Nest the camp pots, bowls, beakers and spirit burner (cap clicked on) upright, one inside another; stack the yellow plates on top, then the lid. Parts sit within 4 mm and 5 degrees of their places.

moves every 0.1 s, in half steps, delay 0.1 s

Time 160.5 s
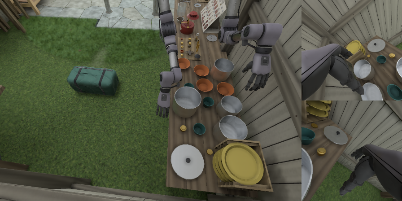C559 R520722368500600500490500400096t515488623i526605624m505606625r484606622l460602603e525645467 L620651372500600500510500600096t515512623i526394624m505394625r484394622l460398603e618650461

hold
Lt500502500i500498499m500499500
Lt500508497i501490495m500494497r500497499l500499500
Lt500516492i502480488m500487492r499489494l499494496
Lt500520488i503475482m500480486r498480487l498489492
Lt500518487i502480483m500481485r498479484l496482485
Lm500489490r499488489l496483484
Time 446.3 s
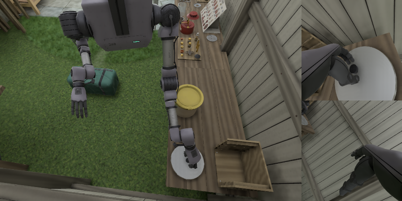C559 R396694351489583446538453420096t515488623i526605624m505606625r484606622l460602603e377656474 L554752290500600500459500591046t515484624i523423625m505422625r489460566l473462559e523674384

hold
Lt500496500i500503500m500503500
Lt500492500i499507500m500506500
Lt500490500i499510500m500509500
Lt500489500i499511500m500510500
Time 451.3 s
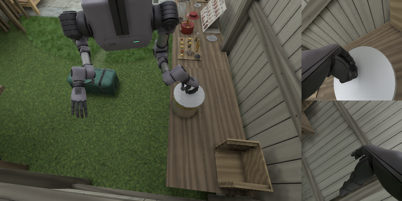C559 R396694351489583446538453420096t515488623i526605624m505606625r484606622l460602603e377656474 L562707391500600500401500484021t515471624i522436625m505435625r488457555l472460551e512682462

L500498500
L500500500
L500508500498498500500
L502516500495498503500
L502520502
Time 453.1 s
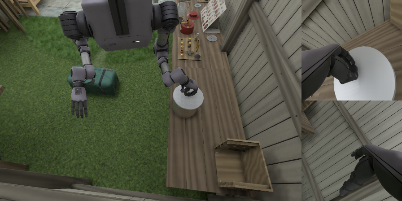C559 R396694351489583446538453420096t515488623i526605624m505606625r484606622l460602603e377656474 L562714391499600497401498483028t515475624i522432626m505432624r488457555l472460551e513680465

Lt500505500m500495501r500502507l501502505
Lt500501500m500499501r500502506l500501505
Lr500500505l500500504
Lr500500503l500500503
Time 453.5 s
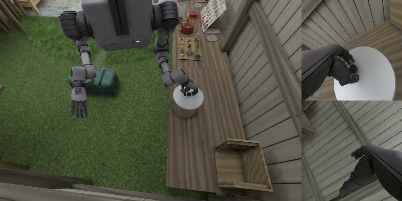C559 R396694351489583446538453420096t515488623i526605624m505606625r484606622l460602603e377656474 L562714391499600497401498483041t515481624i523426626m505426625r489460564l473462557e513680465

hold
Ll500500501
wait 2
L500484500
L500464500
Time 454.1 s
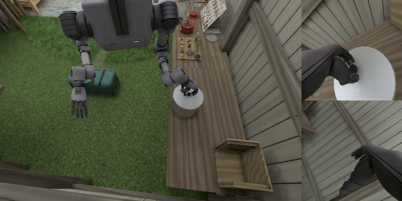C559 R396694351489583446538453420096t515488623i526605624m505606625r484606622l460602603e377656474 L562714391499600497401498483040t515481624i523425626m505426626r489460566l473462559e513680465

L502446500
L500440500
L500448500
L500464500
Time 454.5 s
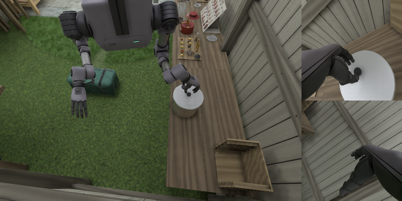C559 R396694351489583446538453420096t515488623i526606624m505606625r484606622l460602603e377656474 L562702391499600497401498483040t515481624i523425626m505426626r489460566l473462559e514682461

L500480500
L500492500
L500500500
hold
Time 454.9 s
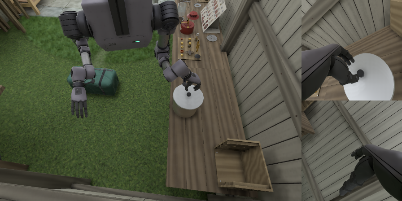C559 R396694351489583446538453420096t515488623i526605624m505606625r484606622l460602603e377656474 L562699391499600497401498483040t515481624i523425626m505426626r489460566l473462559e515682460

hold
hold
hold
hold
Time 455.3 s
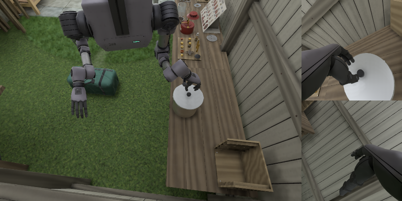C559 R396694351489583446538453420096t515488623i526605624m505606625r484606622l460602603e377656474 L562699391499600497401498483040t515481624i523425626m505426626r489460566l473462559e515682460

hold
hold
hold
hold
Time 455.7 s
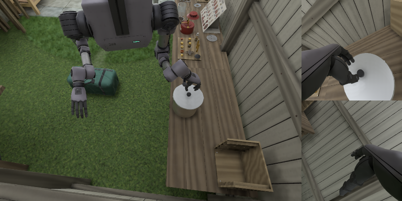C559 R396694351489583446538453420096t515488623i526605624m505606625r484606622l460602603e377656474 L562699391499600497401498483040t515481624i523425626m505426626r489460566l473462559e515682460

done
